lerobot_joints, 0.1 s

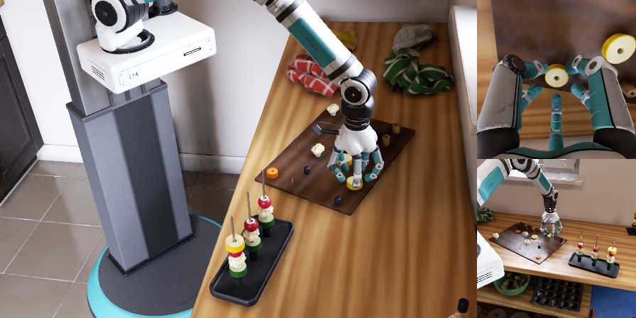R joints -26 61 75 0 44 -41, 633 279 867, 0 0 -100, 39 92 0, 49, tips 0 -33 147, 31 -10 147, 19 27 147, -19 26 146, -31 -10 146. Torso joints 780. Base. Camera 1431 -606 1797, -67 45 -59, 61 79 -8
{"j1.pos": -25.8, "j2.pos": 60.9, "j3.pos": 75.3, "j4.pos": 0.0, "j5.pos": 43.7, "j6.pos": -41.1, "grip.pos": 31, "thumb_x.pos": 0.0, "thumb_y.pos": -32.8, "thumb_z.pos": 146.5, "index_x.pos": 31.0, "index_y.pos": -9.9, "index_z.pos": 146.8, "middle_x.pos": 18.9, "middle_y.pos": 26.5, "middle_z.pos": 146.9, "ring_x.pos": -19.3, "ring_y.pos": 26.3, "ring_z.pos": 146.5, "little_x.pos": -31.3, "little_y.pos": -10.2, "little_z.pos": 146.4, "t1.pos": 780.4, "forward.pos": 0.0, "left.pos": 0.0, "turn_left.pos": 0.0}

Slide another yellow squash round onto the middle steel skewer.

{"j1.pos": -25.8, "j2.pos": 63.0, "j3.pos": 74.3, "j4.pos": 0.1, "j5.pos": 42.5, "j6.pos": -41.2, "grip.pos": 25, "thumb_x.pos": 0.0, "thumb_y.pos": -27.9, "thumb_z.pos": 146.5, "index_x.pos": 26.0, "index_y.pos": -8.0, "index_z.pos": 146.8, "middle_x.pos": 15.9, "middle_y.pos": 21.6, "middle_z.pos": 146.9, "ring_x.pos": -16.3, "ring_y.pos": 22.3, "ring_z.pos": 146.4, "little_x.pos": -27.3, "little_y.pos": -9.2, "little_z.pos": 146.4, "t1.pos": 780.5, "forward.pos": -0.1, "left.pos": -0.2, "turn_left.pos": 0.0}
